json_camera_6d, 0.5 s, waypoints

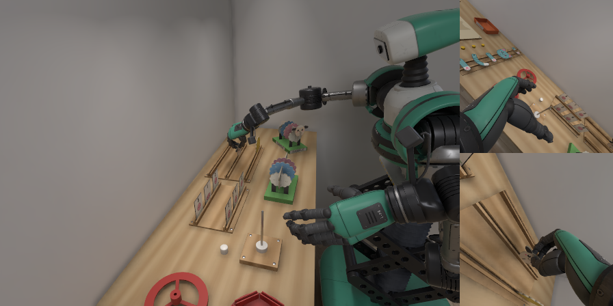R 42 -30 1116, 19 53 82, -97 -4 25, 0, tips 16 45 122, 21 60 123, 4 58 122, -10 40 66, -21 39 60. L 163 100 505, -36 5 93, 83 -44 35, 96, tips 15 12 123, 21 -106 124, 4 -106 125, -13 -107 122, -28 -104 102. Base. Camera 561, -4 -89 -45
{"right": {"position": [0.042, -0.030, 1.116], "rotation": [-0.165, 0.844, -0.510, -0.967, -0.037, 0.251], "gripper": 0.000, "thumb": [0.016, 0.045, 0.122], "index": [0.021, 0.060, 0.123], "middle": [0.004, 0.058, 0.122], "ring": [-0.010, 0.040, 0.066], "little": [-0.021, 0.039, 0.060]}, "left": {"position": [0.163, 0.100, 0.505], "rotation": [-0.429, -0.895, -0.120, 0.826, -0.443, 0.348], "gripper": 0.096, "thumb": [0.015, 0.012, 0.123], "index": [0.021, -0.106, 0.124], "middle": [0.004, -0.106, 0.125], "ring": [-0.013, -0.107, 0.122], "little": [-0.028, -0.104, 0.102]}, "base": [0.000, 0.000, 0.000]}

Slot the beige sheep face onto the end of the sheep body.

{"right": {"position": [0.117, -0.060, 1.041], "rotation": [0.334, 0.808, -0.485, -0.937, 0.230, -0.263], "gripper": 0.000, "thumb": [0.017, 0.053, 0.119], "index": [0.021, 0.056, 0.123], "middle": [0.004, 0.055, 0.120], "ring": [-0.010, 0.040, 0.066], "little": [-0.021, 0.039, 0.060]}, "left": {"position": [0.163, 0.100, 0.505], "rotation": [-0.429, -0.895, -0.119, 0.826, -0.443, 0.349], "gripper": 0.096, "thumb": [0.015, 0.012, 0.123], "index": [0.021, -0.106, 0.124], "middle": [0.004, -0.106, 0.125], "ring": [-0.013, -0.107, 0.122], "little": [-0.028, -0.104, 0.102]}, "base": [0.000, 0.000, 0.000]}
